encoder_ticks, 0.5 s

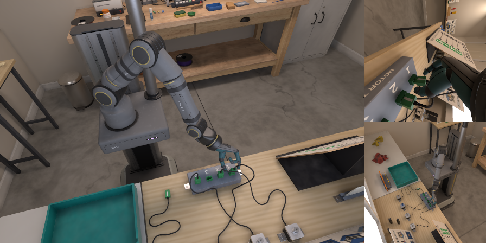R joints -62 40 -9 117 4 -28 -48, 377 390 67, 64 0 -77, 3 100 2, 24, tips 12 14 104, 12 64 105, 5 36 59. Torso joints 586. Base. Camera 742 150 783, -67 12 -73, 24 97 -7
1339,2501,1948,3374,2092,1725,1504,24,12,14,104,12,64,105,5,36,59,586,0,0,2048

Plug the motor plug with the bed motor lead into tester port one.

1484,2470,2060,3337,1940,1857,1614,21,12,16,105,12,63,106,5,36,62,586,0,0,2048
